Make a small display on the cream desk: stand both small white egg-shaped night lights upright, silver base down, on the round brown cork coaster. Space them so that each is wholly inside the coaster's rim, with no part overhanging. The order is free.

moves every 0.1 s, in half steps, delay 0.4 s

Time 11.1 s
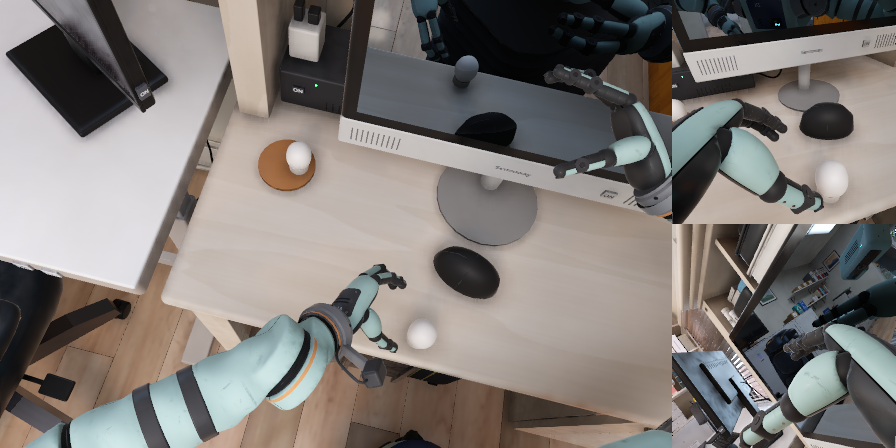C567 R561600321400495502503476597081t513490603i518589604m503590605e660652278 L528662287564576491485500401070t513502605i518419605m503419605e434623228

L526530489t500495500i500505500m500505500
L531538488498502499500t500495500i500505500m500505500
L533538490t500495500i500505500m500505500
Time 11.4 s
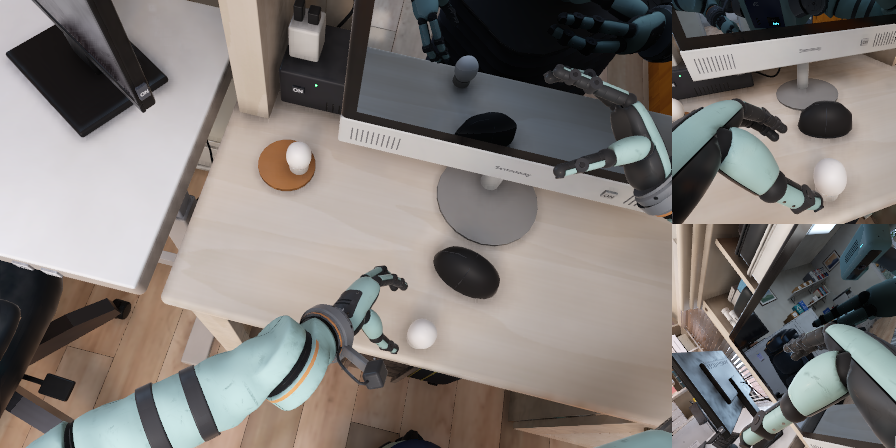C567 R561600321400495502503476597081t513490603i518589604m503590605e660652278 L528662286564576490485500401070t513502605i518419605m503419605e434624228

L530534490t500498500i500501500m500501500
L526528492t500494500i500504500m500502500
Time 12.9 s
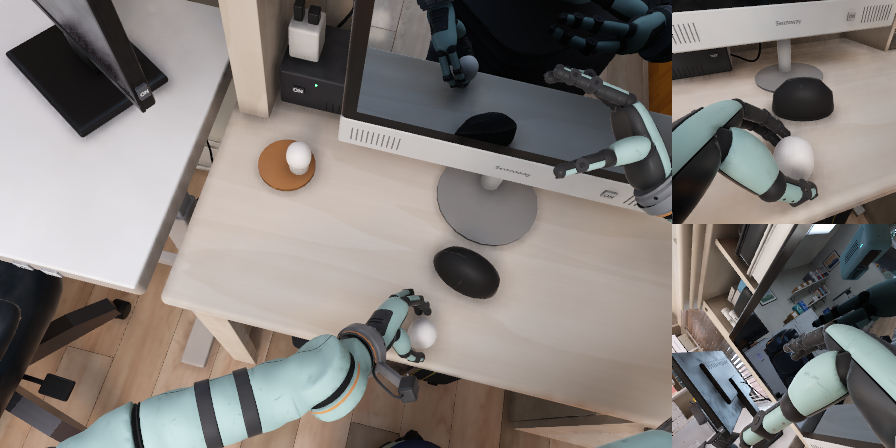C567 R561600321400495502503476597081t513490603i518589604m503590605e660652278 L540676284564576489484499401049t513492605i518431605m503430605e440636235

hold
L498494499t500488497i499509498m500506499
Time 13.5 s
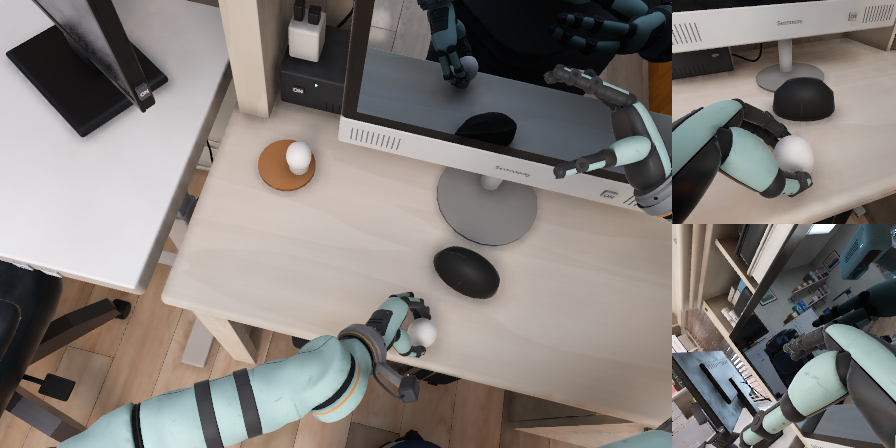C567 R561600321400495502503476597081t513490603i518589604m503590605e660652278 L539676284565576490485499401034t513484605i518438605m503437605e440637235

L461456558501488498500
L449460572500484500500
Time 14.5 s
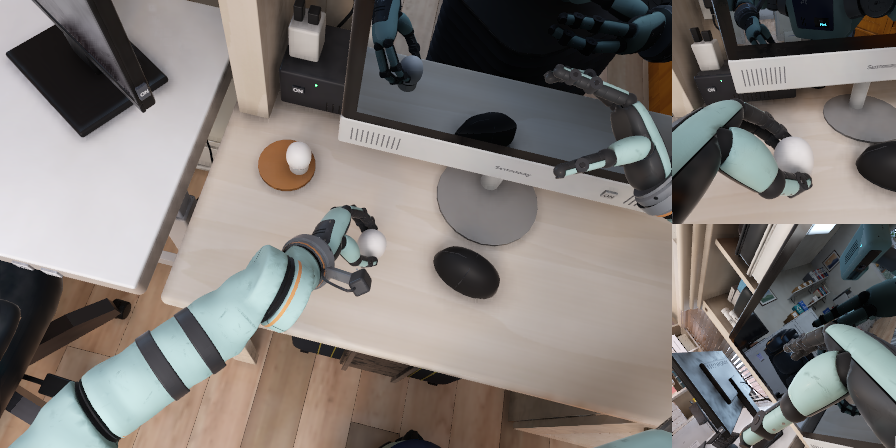C567 R561600321400495502503476597081t513490603i518589604m503590605e660652278 L518660313565576504506499400034t513485605i518439605m503438605e439624234

L422498564502480501500
L422500561502480501500
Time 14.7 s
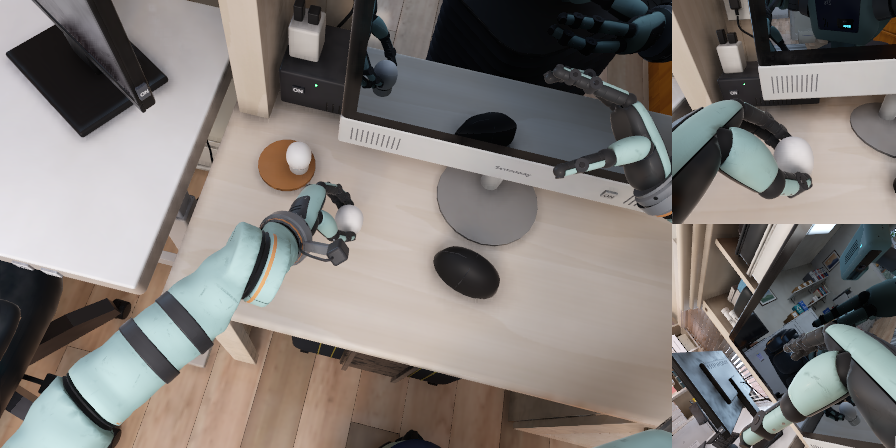C567 R561600321400495502503476597081t513490603i518589604m503590605e660652278 L510659321564576509514500401034t513485605i518439605m503438605e440624235

L426504555502482501500
L430508550502484501500
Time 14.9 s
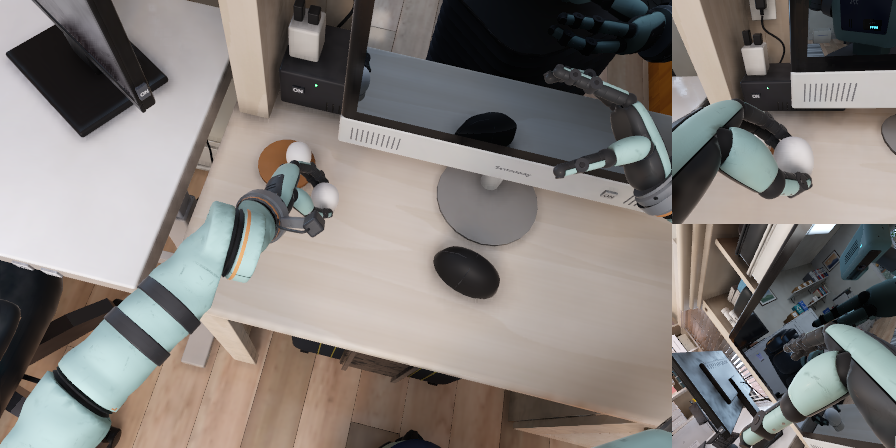C567 R561600321400495502503476597081t513490603i518589604m503590605e660652278 L502658329563576514522500402034t513485605i518439605m503438605e440624236

L442510544502488501500t502486497i500508498m500504499
L454514535502490501500
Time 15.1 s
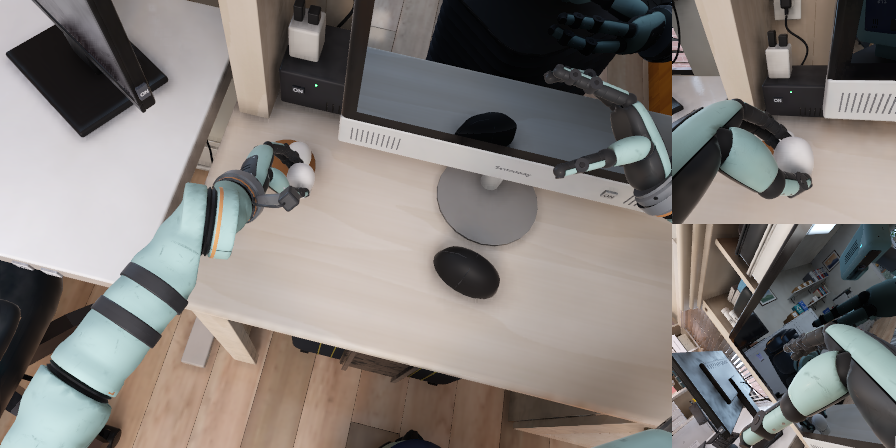C567 R561600321400495502503476597081t513490603i518589604m503590605e660652278 L493658336562576518528500404034t513485605i518439605m503438605e442625237

L468518529
L480518523
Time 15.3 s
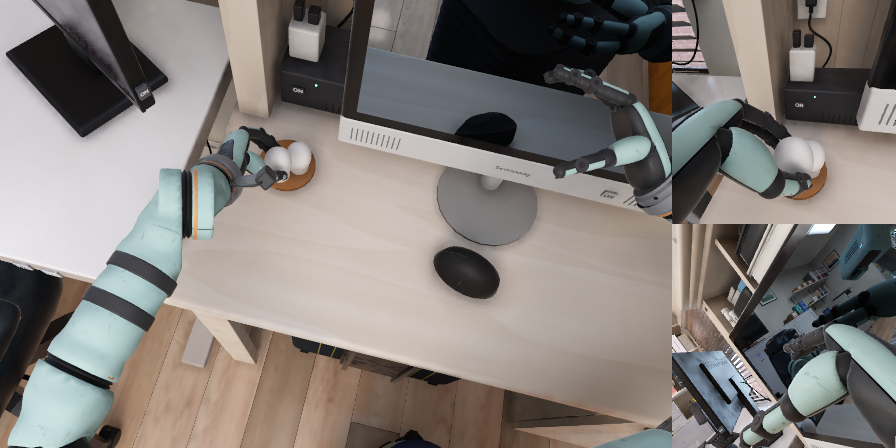C567 R561600321400495502503476597081t513490603i518589604m503590605e660652278 L485659343561576522534500406034t513485605i518439605m503438605e444626239

L490512513
hold
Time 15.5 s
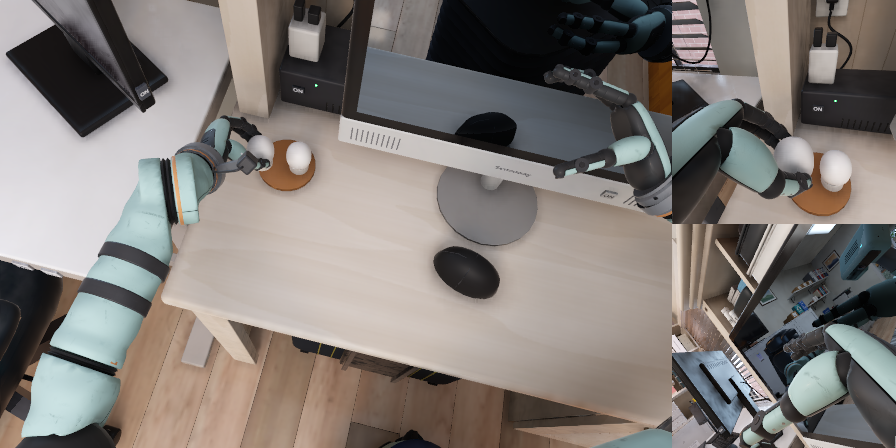C567 R561600321400495502503476597081t513490603i518589604m503590605e660652278 L479660348560576524538500407033t513485605i518439605m503438605e446628241

hold
hold
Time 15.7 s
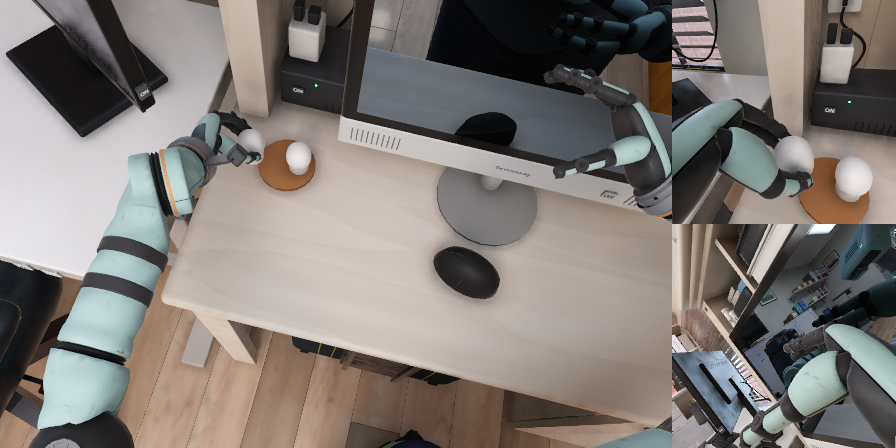C567 R561600321400495502503476597081t513490603i518589604m503590605e660652278 L476663351560576525539500408033t513484604i518439605m503438605e449630243

hold
hold
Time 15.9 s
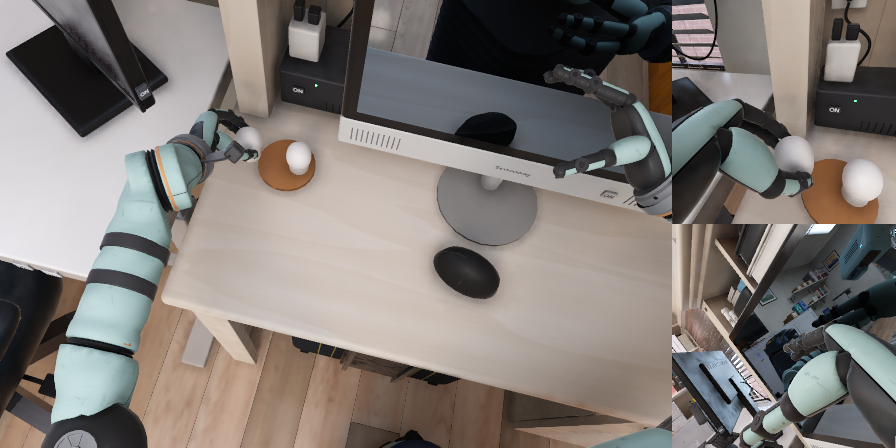C567 R561601321400495502503476597081t513490603i518589604m503590605e660652278 L475664352559576525539500408033t513484604i518439605m503438605e451631245

L502496494
Lt500487498
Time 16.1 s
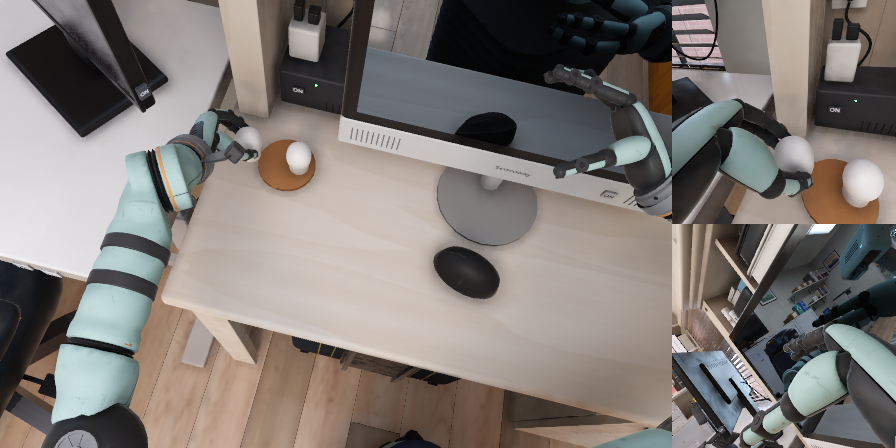C567 R561600320400495502503476597081t513490603i518589604m503590605e660652278 L475664352559576526539500408033t513484604i518439605m503438605e451631245

hold
hold
L514506501
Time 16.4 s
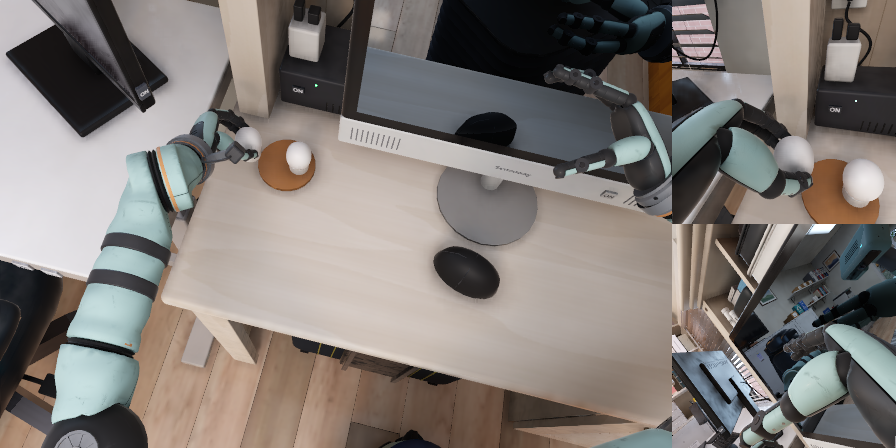C567 R561600321400495502503476597081t513490603i518589604m503590605e660652278 L475664352559576526539501408033t513484604i518439605m503438605e451631245

L530516507
L534524508
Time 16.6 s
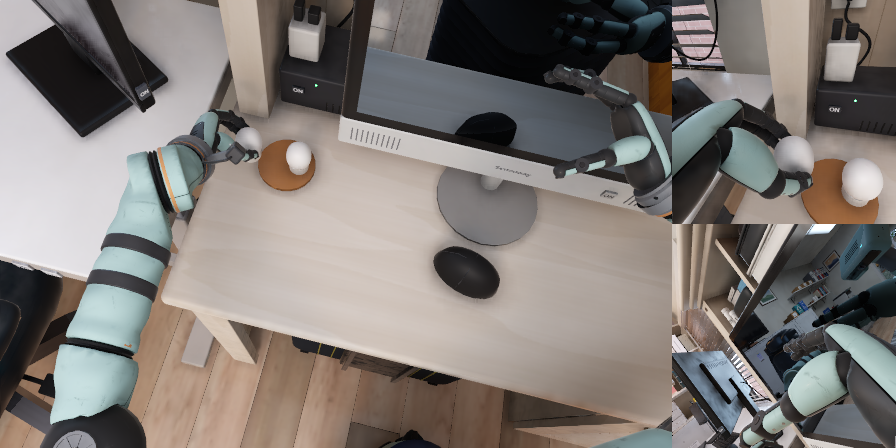C567 R561600321400495502503476597081t513490603i518589604m503590605e660652278 L475664352559576526539501408033t513484604i518439605m503438605e451631245

L530528507
L518528503
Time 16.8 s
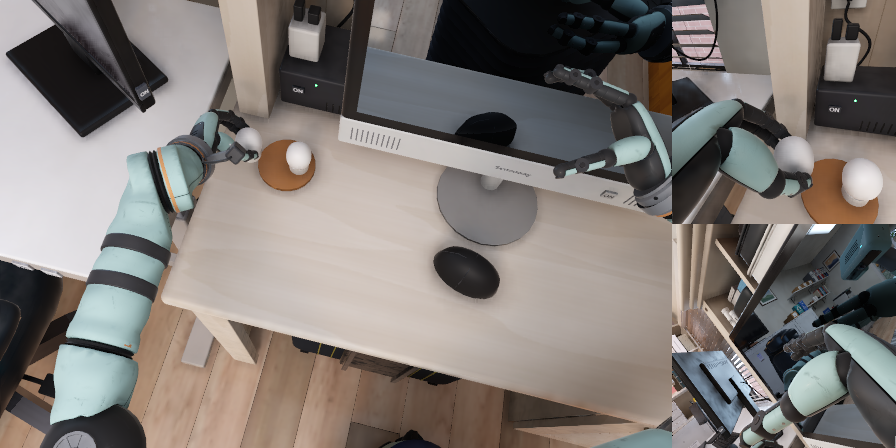C567 R561600321400495502503476597081t513490603i518589604m503590605e660652278 L475664352559576526539501408033t513485605i518439605m503438605e451631245

L511524498
L505516496
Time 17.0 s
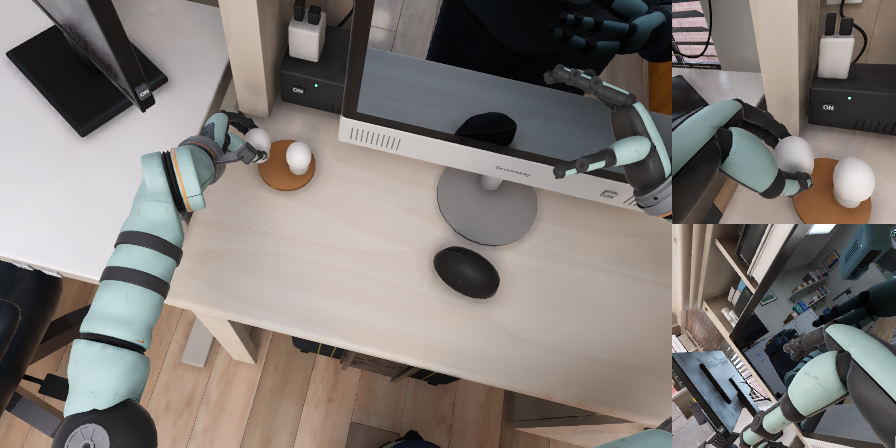C567 R561600321400495502503476597081t513490603i518589604m503590605e661652278 L479667354559576526539500408033t513485605i518439605m503438605e453632246

L502508497
L501502496
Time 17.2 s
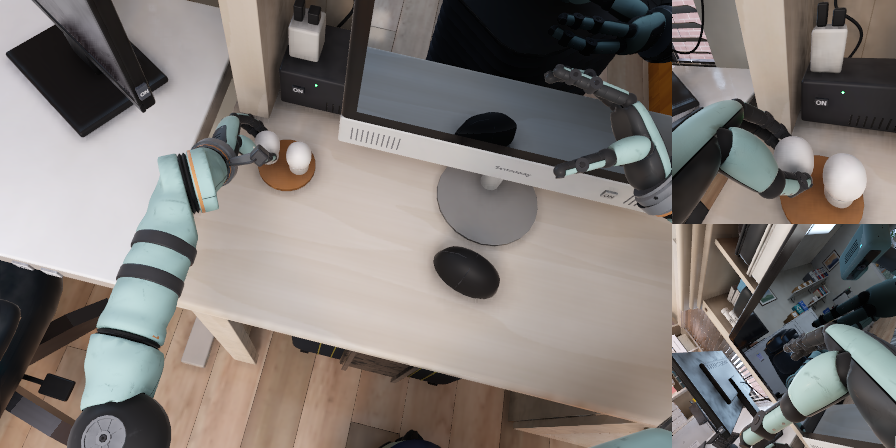C567 R561600321400495502503476597081t513490603i518589604m503590605e660652278 L482670355559576526539500408033t513485605i518439605m503438605e456634248

hold
hold
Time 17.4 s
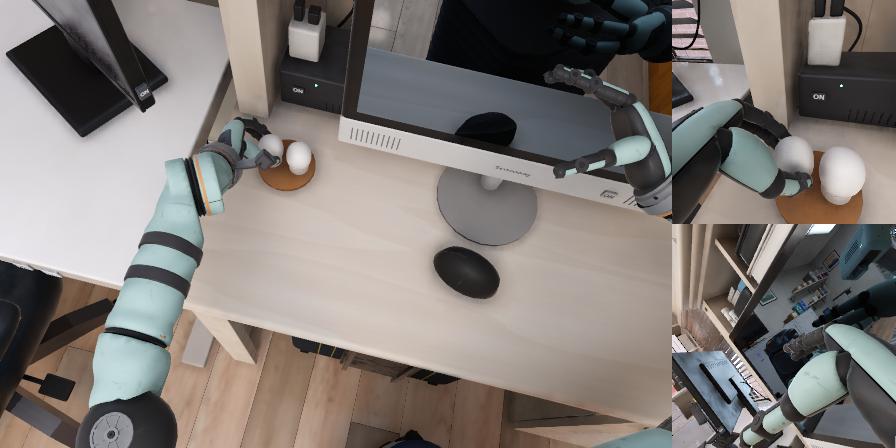C567 R561600321400495502503476597081t513490603i518589604m503590605e660652278 L483673355559576526539500408033t513485605i518439605m503438605e457636248

L501496496500498500500t500490498i500506499m500503499
Lt500497500i500502500m500501500
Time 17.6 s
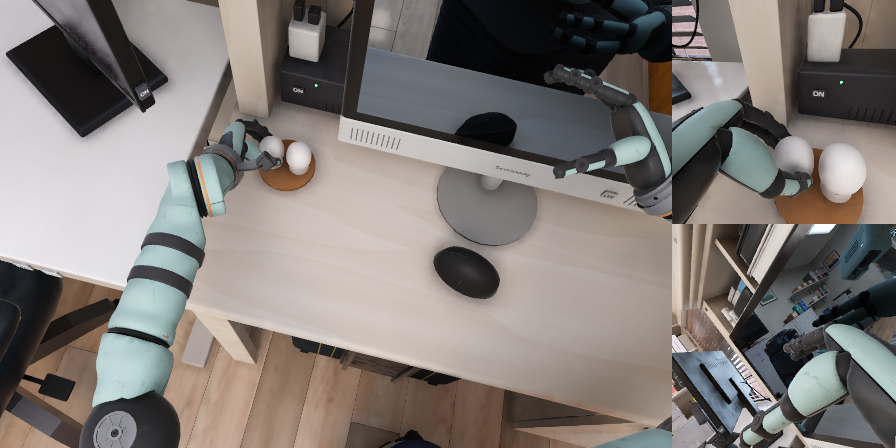C567 R561600321400495502503476597081t513490603i518589604m503590605e660652278 L483674355559576526539501408033t513485605i518439605m503438605e457637248

Lt500501500i500499500m500499500
Lt500501500i500499500m500499500
Lt500502500i500498500m500498500
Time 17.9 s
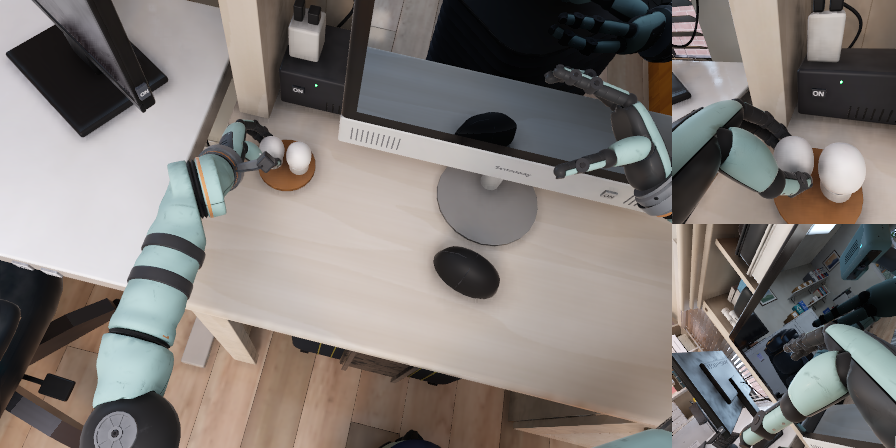C567 R561600321400495502503476597081t513490603i518589604m503590605e660652278 L483674355559576526539501408033t513485605i518439605m503438605e457637248

Lt500502500i500498500m500497500
Lt500506500i500494500m500494500
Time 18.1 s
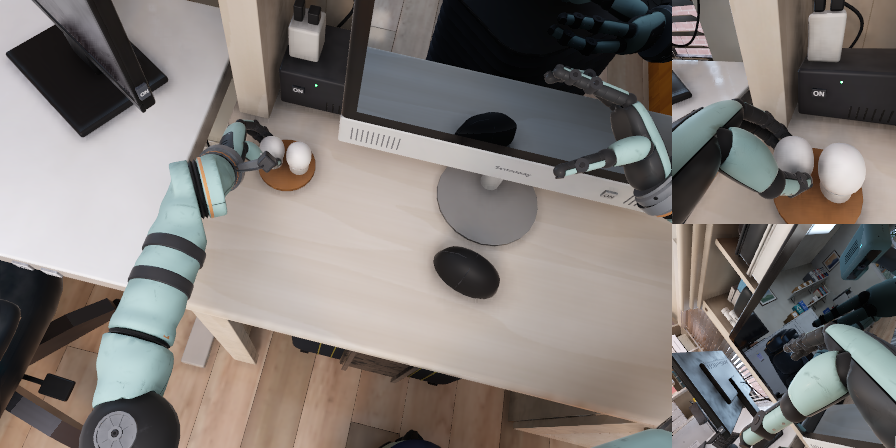C567 R561600321400495502503476597081t513490603i518589604m503590605e660652278 L483674355559576526540500408034t513485605i518439605m503438605e457637248

L499496494t500510500i500489500m500490500
Lt500514500i499485500m500486500
hold
L493488492
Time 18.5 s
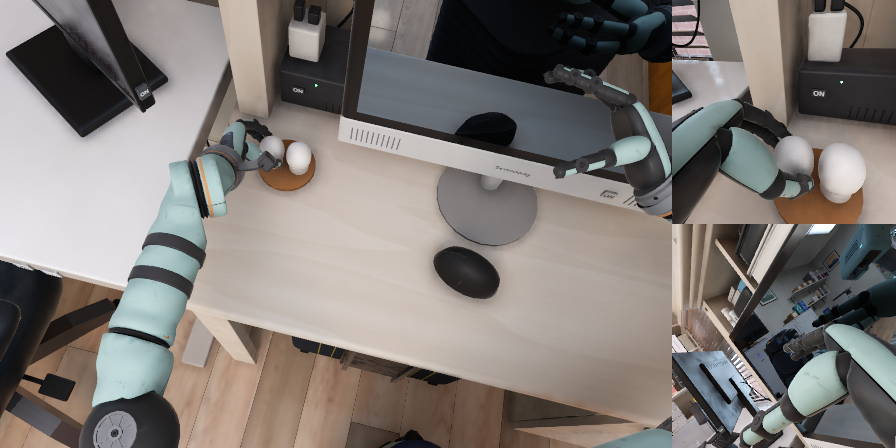C567 R561600321400495502503476597081t513490603i518589604m503590605e660652278 L483674355559576526540500408038t513487605i518437605m503436605e457637248

L484476488
L477466480i500499500
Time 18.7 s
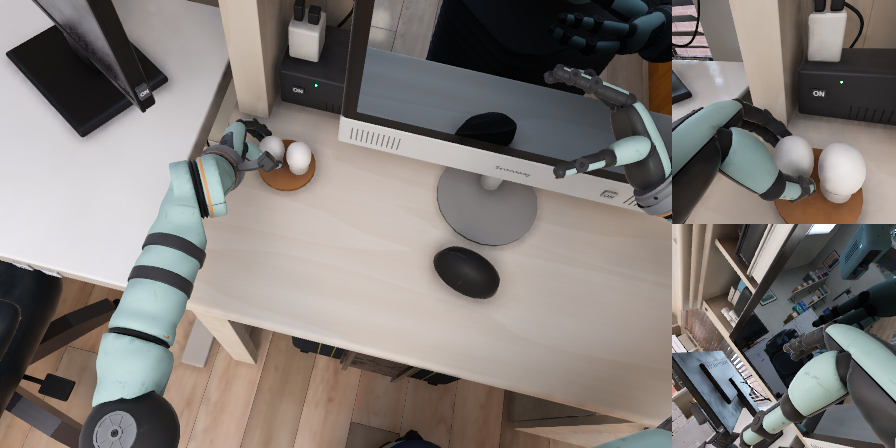C567 R561600321400495502503476597081t513490603i518589604m503590605e660652278 L483674355559576526540500408048t513491605i518431605m503430605e457637248

L472460474
L465456466
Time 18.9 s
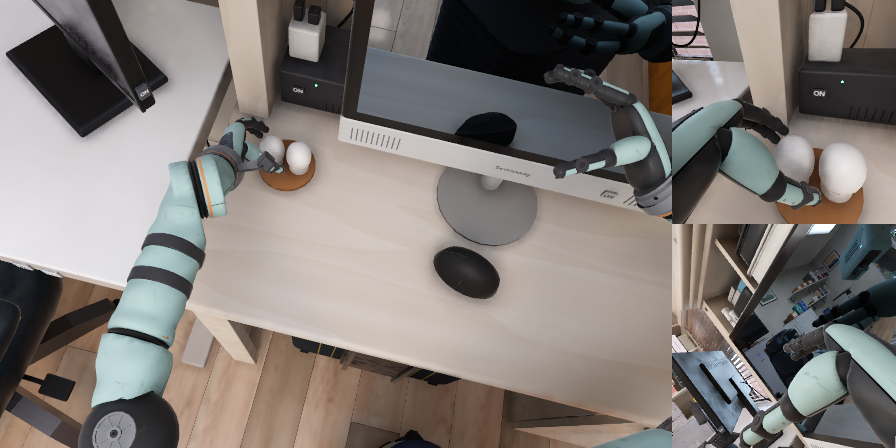C567 R561600321400495502503476597081t513490603i518589604m503590605e660652278 L483674355559576526540500408066t513500605i518422605m503422605e457637248

L462454461
L462456457
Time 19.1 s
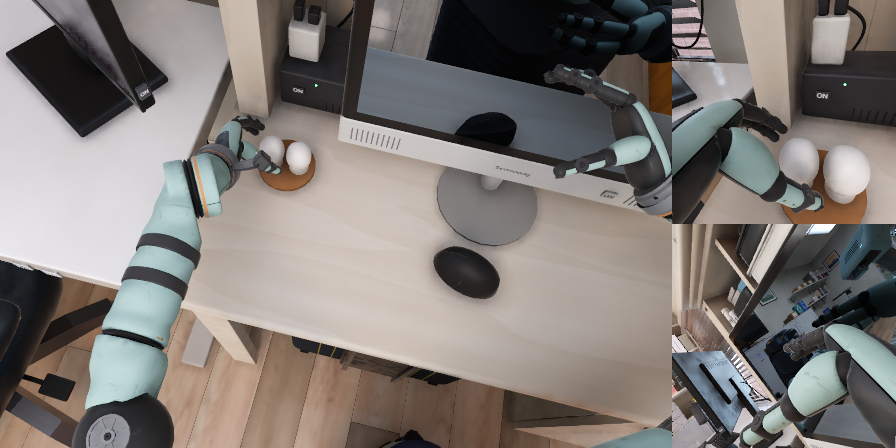C567 R561600321400495502503476597081t513490603i518589604m503590605e660652278 L481672355559576526540501408070t513502605i517420605m503420605e455635247

L468462456
L473470460
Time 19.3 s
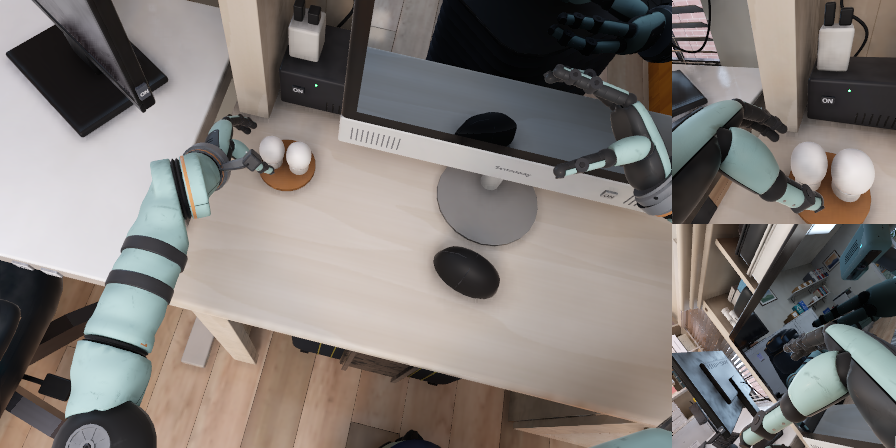C567 R561600321400495502503476597081t513490603i518589604m503590605e660652278 L478668352559576526540501408070t513502605i517420605m503420605e452633245

L479478464
L490486477
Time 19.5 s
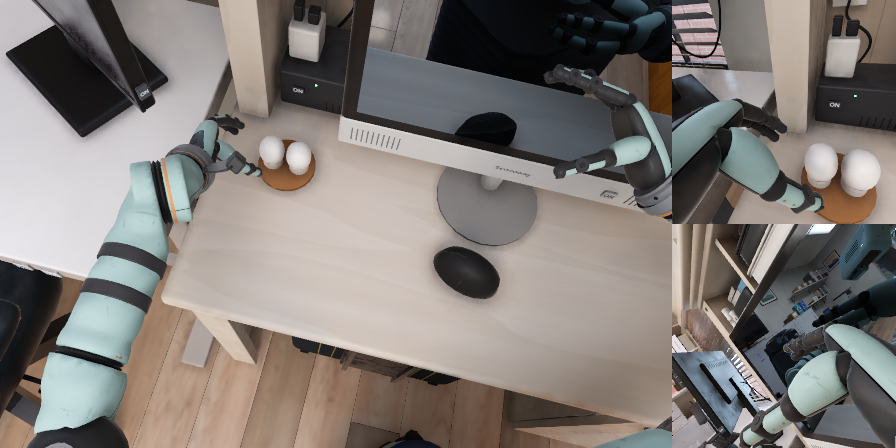C567 R561600321400495502503476597081t513490603i518589604m503590605e660652278 L474664349559576527540501409070t513502605i517419605m503420605e446630241

hold
L500496497
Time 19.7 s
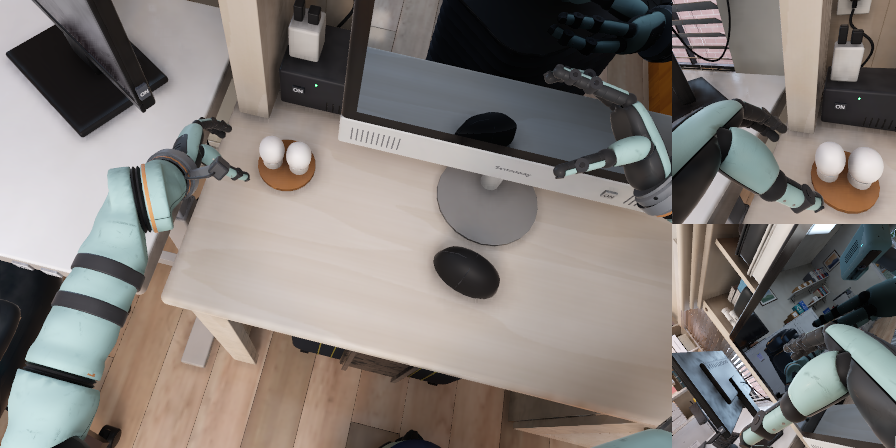C567 R561600321400495502503476597081t513490603i518589604m503590605e660652278 L470660344559576527541501409070t513502605i517419605m503420605e442628237

hold
hold
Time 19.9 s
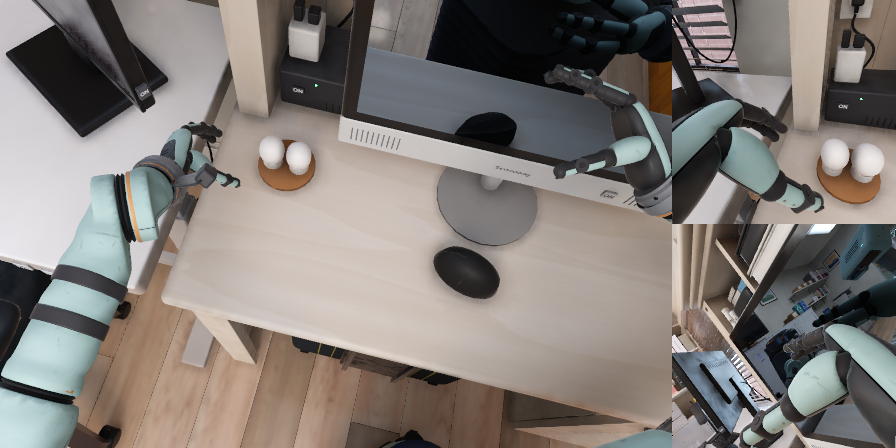C567 R561600320400495502503476597081t513490603i518589604m503590605e660652278 L468658340559576527540501409070t513502605i517419605m503420605e438626234

hold
hold
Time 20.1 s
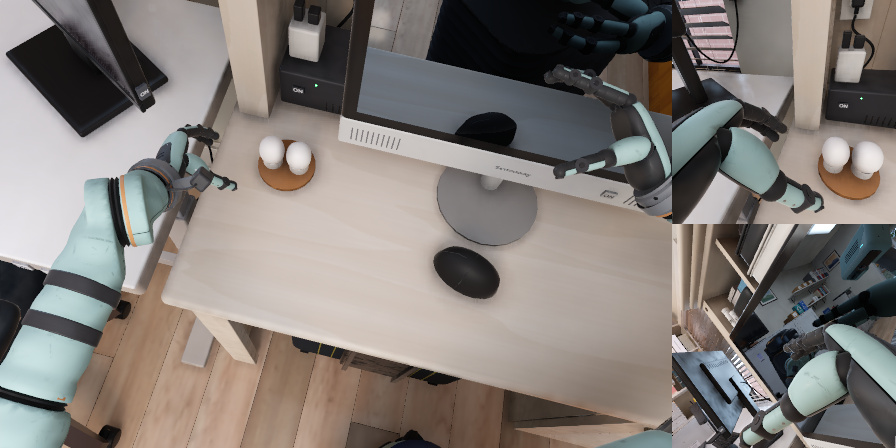C567 R561600320400495502503476597081t513490603i518589604m503590605e660652278 L468657340559576526540501408070t513502605i517419605m503420605e438626233

hold
hold
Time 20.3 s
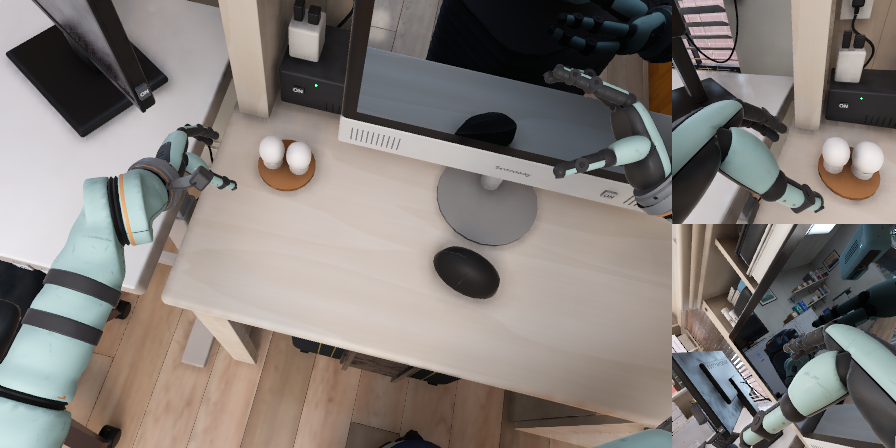C567 R561601321400495502503476597081t513490603i518589604m503590605e661652278 L467657340559576526540500408070t513502605i517419605m503420605e438626233

hold
hold
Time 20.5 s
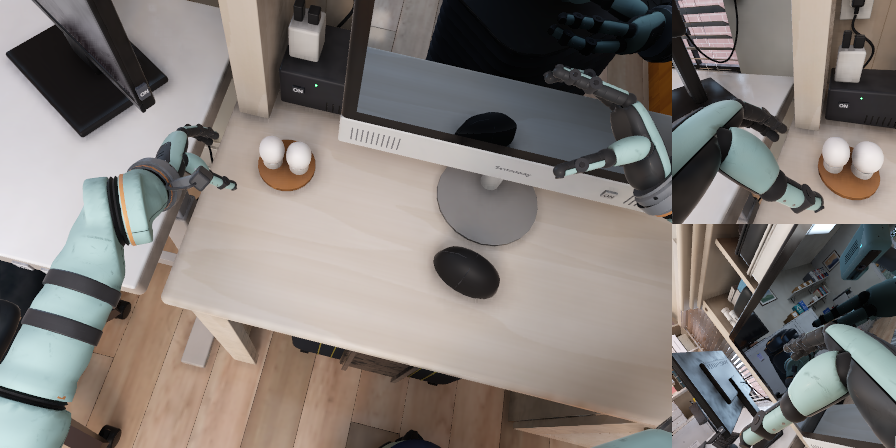C567 R561600321400495502503476597081t513490603i518589604m503590605e660652278 L467657340559576526540500408070t513502605i517419605m503420605e438626233

hold
hold
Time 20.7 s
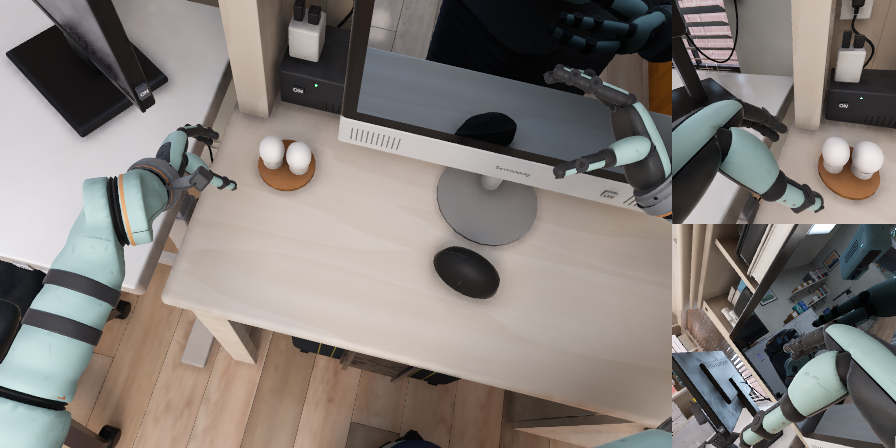C567 R561600321400495502503476597081t513490603i518589604m503590605e660652278 L467657340559576526540500408070t513502605i517419605m503420605e438626233

hold
hold
